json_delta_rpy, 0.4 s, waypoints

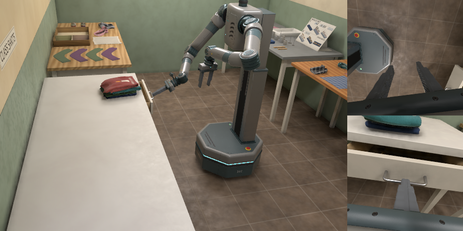R 683 -42 708, 88 1 -47, 1 -100 0, 0. L 385 265 906, 5 -17 -98, 96 27 0, 61. Base. Camera 1102 2227 1805, -22 -85 -49, -97 23 4

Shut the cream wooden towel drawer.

{"right": {"position": {"x": 19.1, "y": -1.1, "z": -0.1}, "rotation": {"roll": -0.1, "pitch": -0.3, "yaw": -0.3}}, "left": {"position": {"x": 0.5, "y": 0.0, "z": 0.0}}, "base": {"forward": -0.2, "left": 0.0, "turn_left": 0.0}}
